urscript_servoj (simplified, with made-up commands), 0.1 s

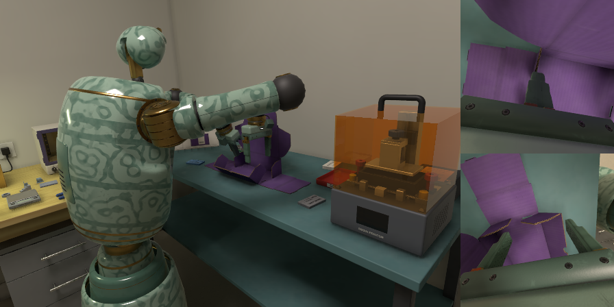R joints 118 34 -104 109 -111 98 -52, 493 -134 114, -1 -1 -100, -100 -8 1, 92. L joints 107 25 -102 111 92 -97 124, 548 81 70, 42 5 -91, 9 -100 -2, 0. Torso joints 194. Base. Camera -166 -934 435, 53 80 -28, 82 -57 -7
right: servoj([2.0661, 0.6020, -1.8116, 1.9039, -1.9434, 1.7055, -0.9002])
right: rq_move(41)
left: servoj([1.8761, 0.4432, -1.7808, 1.9352, 1.6055, -1.6990, 2.1722])
left: rq_move(255)
set_torso([0.194])
set_base([0.000, 0.000, 0.0000])

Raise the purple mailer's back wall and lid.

right: servoj([2.0648, 0.6012, -1.8123, 1.9009, -1.9433, 1.7047, -0.9019])
left: servoj([1.8629, 0.4407, -1.7840, 1.9274, 1.6014, -1.6887, 2.1645])
set_base([0.000, 0.000, -0.0001])
